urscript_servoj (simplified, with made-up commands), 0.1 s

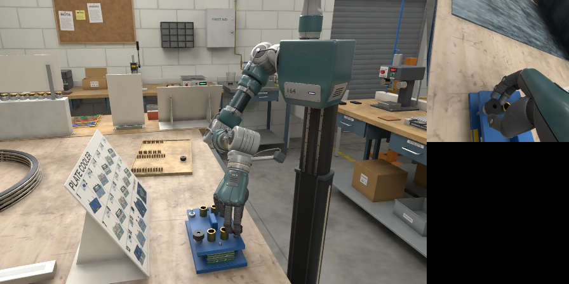R joints 34 12 -54 98 15 -76 34, 526 96 91, 1 1 -100, 92 40 2, 23, tips 14 30 124, 25 68 125, 6 67 125, -10 41 56, -22 41 51. Torso joints 873. Base. Camera 1043 529 545, -67 -67 -32, -70 71 0
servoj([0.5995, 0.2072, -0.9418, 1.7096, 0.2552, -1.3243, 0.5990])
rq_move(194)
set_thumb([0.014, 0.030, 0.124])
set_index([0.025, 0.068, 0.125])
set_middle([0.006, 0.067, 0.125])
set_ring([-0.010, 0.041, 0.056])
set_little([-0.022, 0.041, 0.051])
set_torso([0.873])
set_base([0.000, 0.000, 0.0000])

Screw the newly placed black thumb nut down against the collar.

servoj([0.6156, 0.2247, -0.9451, 1.7038, 0.3133, -1.2966, 0.5307])
rq_move(189)
set_thumb([0.014, 0.029, 0.124])
set_index([0.025, 0.070, 0.125])
set_middle([0.006, 0.069, 0.125])
set_ring([-0.010, 0.041, 0.057])
set_little([-0.021, 0.041, 0.051])
set_base([0.000, 0.000, -0.0006])
